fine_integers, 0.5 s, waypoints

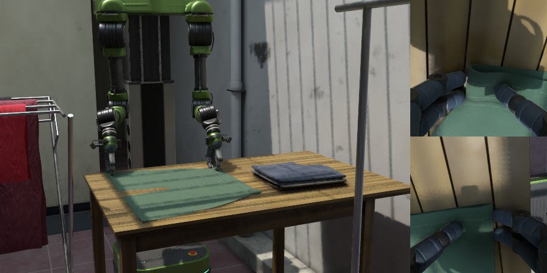R 394 -312 817, 1 0 -100, -100 7 -1, 32, tips 0 -26 145, 12 23 146, -12 24 146. L 512 117 818, 1 0 -100, 100 4 1, 31, tips 0 26 145, 12 -22 147, -12 -22 147. Base. Camera 2380 -652 1328, -92 36 -18, 36 93 -1
39438,-31238,81682,-21439,22884,-129,3218,0,-2575,14547,1151,2345,14630,-1152,2361,14629,51191,11733,81793,21757,22560,80,3115,0,2634,14503,1151,-2185,14655,-1151,-2197,14659,0,0,0

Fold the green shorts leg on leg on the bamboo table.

40025,-31329,81538,-21459,22913,-63,1691,0,-1722,14552,1152,1602,14631,-1151,1615,14629,51738,11782,81576,21805,22605,-13,1582,0,1930,14595,1152,-1265,14661,-1151,-1276,14678,-13,-3,0
